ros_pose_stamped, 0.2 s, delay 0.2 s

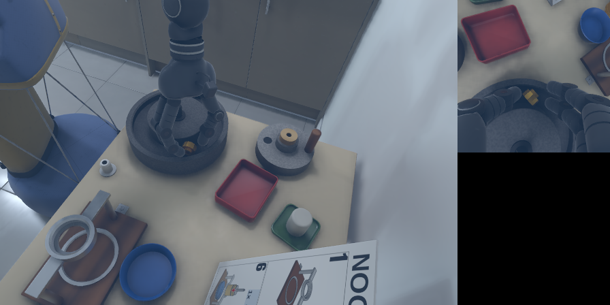R 641 -477 88, 2 -33 -94, -86 -48 15, 40, tips 0 -32 176, 15 30 178, -15 30 178. Camera 679 -870 577, 7 60 -80, 100 -2 8
pose: {position: {x: 0.6412, y: -0.4773, z: 0.0880}, orientation: {x: 0.857, y: -0.488, z: 0.091, w: 0.141}}
gripper: {position: 0.0396}
thumb: {thumb_x: 0.0000, thumb_y: -0.0319, thumb_z: 0.1765}
index: {index_x: 0.0152, index_y: 0.0302, index_z: 0.1777}
middle: {middle_x: -0.0152, middle_y: 0.0303, middle_z: 0.1782}

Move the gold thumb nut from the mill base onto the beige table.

pose: {position: {x: 0.6409, y: -0.4769, z: 0.0776}, orientation: {x: 0.857, y: -0.488, z: 0.091, w: 0.140}}
gripper: {position: 0.0398}
thumb: {thumb_x: 0.0000, thumb_y: -0.0322, thumb_z: 0.1766}
index: {index_x: 0.0152, index_y: 0.0294, index_z: 0.1778}
middle: {middle_x: -0.0152, middle_y: 0.0302, middle_z: 0.1782}
